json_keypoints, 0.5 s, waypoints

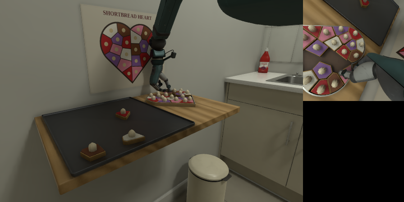R 587 -250 25, -15 -58 -80, 20 77 -60, 0, tips 47 36 122, 20 43 118, 5 40 64. Base. Camera 26 406 234, 68 -68 -30, -71 -71 -1
{"arm": {"points": [604.4, -180.2, 120.4, 584.6, -257.9, 30.6, 588.6, -242.5, 18.6], "thumb": [47.5, 35.6, 121.8], "index": [20.1, 43.5, 118.3], "middle": [5.1, 40.0, 64.3]}, "base": [0.0, 0.0, 0.000]}

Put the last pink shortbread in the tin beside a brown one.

{"arm": {"points": [604.9, -180.4, 117.6, 585.2, -258.2, 27.8, 589.2, -242.7, 15.7], "thumb": [45.1, 37.3, 122.0], "index": [20.1, 42.9, 118.0], "middle": [5.1, 40.1, 64.3]}, "base": [0.2, 0.0, 0.000]}
